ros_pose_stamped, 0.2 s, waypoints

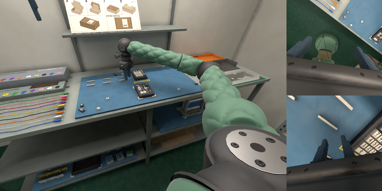R 787 -459 55, -1 0 -100, 46 -89 0, 34. L 641 -27 436, 0 0 -100, 0 -100 0, 110. Base. Camera 129 -59 462, 62 -51 -60, -64 -77 0
right_pose: {position: {x: 0.7867, y: -0.4592, z: 0.0547}, orientation: {x: -0.971, y: -0.239, z: 0.004, w: 0.000}}
right_gripper: {position: 0.0340}
left_pose: {position: {x: 0.6408, y: -0.0268, z: 0.4362}, orientation: {x: 1.000, y: 0.001, z: 0.001, w: 0.001}}
left_gripper: {position: 0.1100}
base: {forward: 0.0000, left: 0.0000, turn_left: 0.000}

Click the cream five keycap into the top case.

right_pose: {position: {x: 0.8416, y: -0.4798, z: 0.0494}, orientation: {x: -0.991, y: -0.136, z: -0.002, w: 0.000}}
left_pose: {position: {x: 0.6411, y: -0.0268, z: 0.4357}, orientation: {x: 1.000, y: 0.000, z: 0.001, w: 0.001}}
base: {forward: 0.0001, left: 0.0000, turn_left: 0.000}
